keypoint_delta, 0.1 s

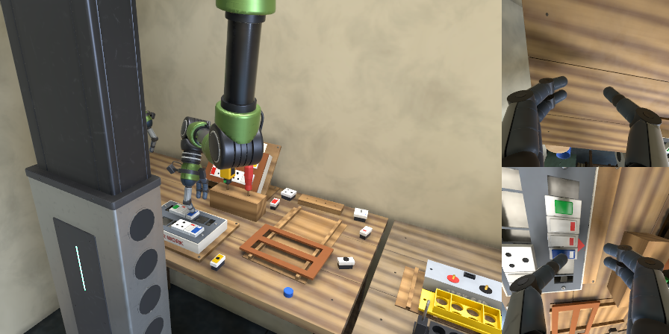R -154 592 1021, 10 98 17, 29 -19 94, 53, tips 0 -35 146, 12 34 146, -12 35 147. L -416 553 1383, 0 100 0, 91 0 -41, 53, tips 0 36 146, 12 -34 146, -12 -35 147. Base. Camera 676, 1 41 91, 100 -3 0

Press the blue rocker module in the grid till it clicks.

R543483490479500491498504497t500494501i500499500m500500500 L500500500496499501504499498t500500500i500500500m500500500 B500500500
